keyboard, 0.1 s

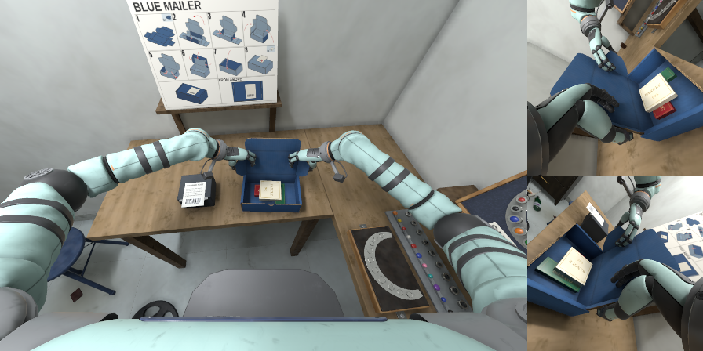R 129 516 417, -10 97 22, -94 -17 31, 46, tips 12 9 104, 18 68 105, 4 68 105. L -70 516 421, 12 97 21, -95 17 -26, 46, tips 12 -10 105, 17 -68 105, 3 -68 105. Base. Head 0 52. Camera 660, 0 81 59, 100 0 0

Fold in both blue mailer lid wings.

R> a7 s1 e3 x3 thumb 1 1 0 L> d7 s2 q3 x2
